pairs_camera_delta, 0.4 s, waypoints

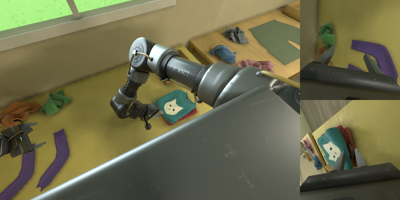R 55 86 762, 62 21 76, -69 61 39, 30. L -524 160 599, -5 1 100, 39 92 1, 90. Base. Head -26 60. Camera 1567, 0 -50 -87

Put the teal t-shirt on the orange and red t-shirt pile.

R: position x=-50 y=-5 z=-28 rotation rx=-1.8 ry=-8.3 rz=+13.6 grip=+9 | L: position x=+0 y=+0 z=+0 | base forward=+0 left=+0 turn_left=+0.0
